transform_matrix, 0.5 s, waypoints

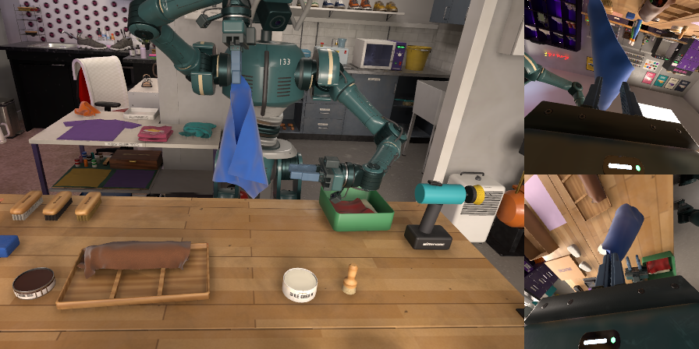R 484 -85 444, 23 4 -97, -97 12 -23, 2. L 490 73 211, 0 -100 4, 100 0 0, 32. Base. Camera 1352 -60 604, -90 5 -43, 3 100 6
right matrix: -0.106 -0.967 0.231 0.484 -0.992 0.118 0.038 -0.085 -0.064 -0.226 -0.972 0.444; gripper: 0.002
left matrix: -0.004 1.000 0.002 0.490 -0.039 0.002 -0.999 0.073 -0.999 -0.004 0.039 0.211; gripper: 0.032
base: 0.000 0.000 0.000

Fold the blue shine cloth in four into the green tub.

right matrix: 0.158 -0.958 0.238 0.489 -0.985 -0.171 -0.032 -0.085 0.072 -0.229 -0.971 0.443; gripper: 0.003
left matrix: -0.004 1.000 0.002 0.490 -0.040 0.002 -0.999 0.073 -0.999 -0.004 0.040 0.211
